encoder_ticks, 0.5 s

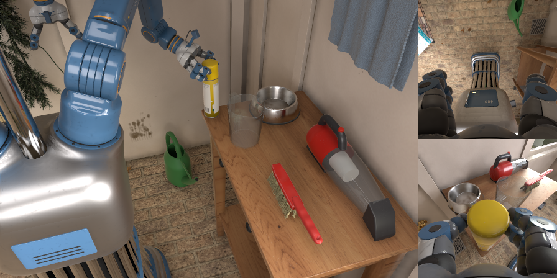R joints 15 50 -16 99 -68 74 -112, 328 -503 976, -55 -68 -48, -78 63 0, 52, tips 0 -38 116, 15 37 118, -15 37 118. L joints -38 41 -10 95 -13 56 128, 445 -46 1100, 0 0 -100, 0 -100 0, 115, tips 0 72 116, 15 -71 117, -15 -71 117. Torso joints 263. Camera -704 -246 1602, 72 -17 -67, -26 -96 -4
2215,2612,1864,3180,1269,2890,769,52,0,-38,116,15,37,118,-15,37,118,1612,2510,1931,3129,1902,2682,3506,115,0,72,116,15,-71,117,-15,-71,117,263

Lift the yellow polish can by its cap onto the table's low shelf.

2204,2576,1863,3197,1273,2903,753,35,0,-24,112,15,26,114,-16,26,114,1612,2509,1930,3131,1902,2681,3506,115,0,72,116,15,-71,117,-15,-71,117,263
